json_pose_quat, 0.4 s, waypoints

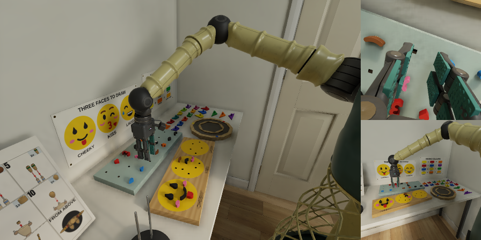R 790 -327 77, -1 0 -100, 50 87 0, 32. Base. Camera 751 277 510, -15 -89 -43, -99 16 0
{"arm": {"position": [0.790, -0.327, 0.077], "rotation": [0.005, -0.256, -0.967, -0.001], "gripper": 0.032}, "base": [0.000, 0.000, 0.000]}

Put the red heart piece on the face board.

{"arm": {"position": [0.889, -0.339, 0.070], "rotation": [0.001, -0.273, -0.962, -0.001]}}
